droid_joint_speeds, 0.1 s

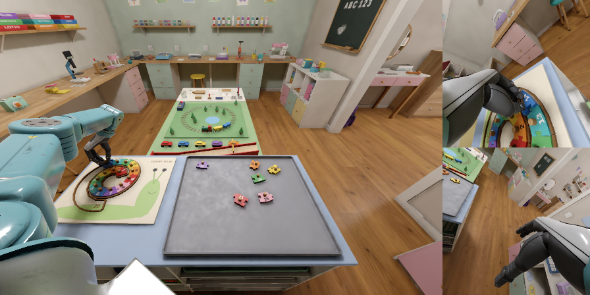R joints 88 122 -43 121 111 -78 8, 311 -481 352, 0 0 -100, 100 0 0, 96, tips 15 -12 123, 21 106 124, 4 106 125. L joints 83 70 -92 39 71 -95 110, 325 731 48, -10 -14 -98, 80 -59 0, 4, tips 15 -37 124, 24 -56 126, 7 -55 126. Torso joints 227. Base. Head 29 41. Camera 176 42 529, 66 37 -65, 49 -87 0

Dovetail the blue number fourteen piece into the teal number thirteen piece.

[0.00, 0.00, 0.00, 0.00, 0.00, 0.00, 0.00, 0.00, 0.000, 0.000, 0.000, 0.000, 0.000, 0.000, 0.000, 0.000, 0.000, -0.03, 0.16, 0.03, 0.29, 0.01, 0.09, 0.19, 1.00, 0.000, 0.000, 0.000, 0.000, 0.000, 0.000, 0.000, 0.000, 0.000, 0.000, 0.000, 0.000, 0.00, 0.00, 0.00]
